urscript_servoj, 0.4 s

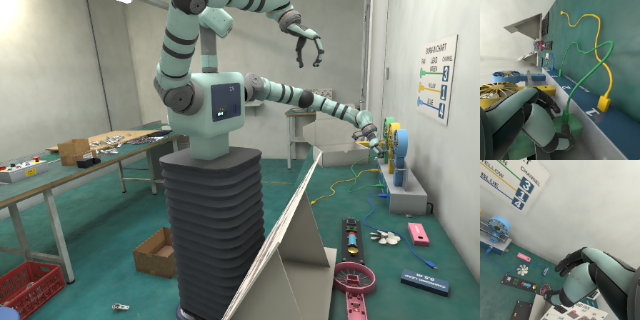R joints 137 53 -92 105 -112 99 -125, 431 -52 513, 0 0 -100, 99 -15 0, 35, tips 12 15 104, 18 63 106, 4 63 105. L joints 46 67 -59 53 -51 51 36, 574 471 107, 58 13 -80, -19 98 3, 13, tips 15 -21 91, 14 -57 91, 5 -37 62. Torso joints 321. Base. Camera 761 -918 485, -55 79 -27, 83 55 -7
servoj([2.3895, 0.9308, -1.6144, 1.8270, -1.9486, 1.7344, -2.1772]) # right
rq_move(143) # right
set_thumb([0.012, 0.015, 0.104]) # right
set_index([0.018, 0.063, 0.106]) # right
set_middle([0.004, 0.063, 0.105]) # right
servoj([0.8041, 1.1649, -1.0368, 0.9263, -0.8906, 0.8866, 0.6224]) # left
rq_move(213) # left
set_thumb([0.015, -0.021, 0.091]) # left
set_index([0.014, -0.057, 0.091]) # left
set_middle([0.005, -0.037, 0.062]) # left
set_torso([0.321])
set_base([0.000, 0.000, 0.0000])

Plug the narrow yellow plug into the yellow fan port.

servoj([2.3883, 0.9320, -1.6147, 1.8271, -1.9488, 1.7334, -2.1779]) # right
set_index([0.018, 0.062, 0.106]) # right
servoj([0.8087, 1.3234, -1.0650, 1.2251, -0.9229, 0.9562, 0.6787]) # left
rq_move(211) # left
set_thumb([0.015, -0.020, 0.091]) # left
set_base([0.000, 0.000, 0.0004])
